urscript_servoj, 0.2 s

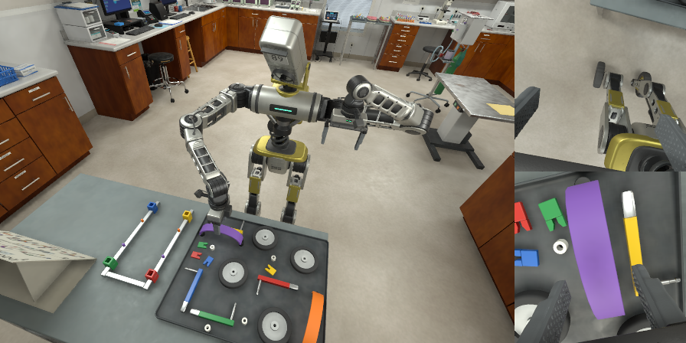R joints 86 23 -101 68 -89 77 -46, 544 -136 106, 1 0 -100, -100 -3 -1, 59. L joints 118 65 -74 128 -53 113 -108, 267 241 387, 0 0 -100, 0 -100 0, 110. Torso joints 479. Base. Camera 1040 102 883, -72 -15 -67, -25 97 5
servoj([1.5047, 0.3995, -1.7686, 1.1864, -1.5509, 1.3394, -0.8056]) # right
rq_move(117) # right
servoj([2.0572, 1.1406, -1.2992, 2.2397, -0.9268, 1.9662, -1.8779]) # left
rq_move(0) # left
set_torso([0.479])
set_base([0.000, 0.000, 0.0000])

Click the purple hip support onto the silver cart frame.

servoj([1.4798, 0.3920, -1.7751, 1.1634, -1.5606, 1.3182, -0.8098]) # right
